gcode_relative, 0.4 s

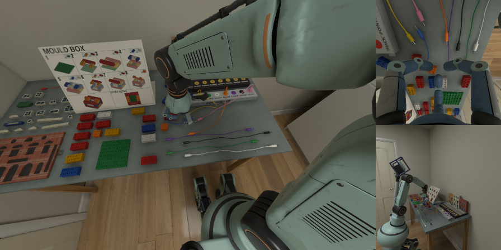R 337 196 115, 0 -1 -100, -87 49 -1, 23, tips 0 -20 132, 17 10 133, -17 10 132. Base. Camera 51 202 552, 49 -6 -87, -12 -99 0

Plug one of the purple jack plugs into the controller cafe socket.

G91 G1 X-37.0 Y50.8 Z-44.5 A0.2 B-0.2 C26.4 S23.7
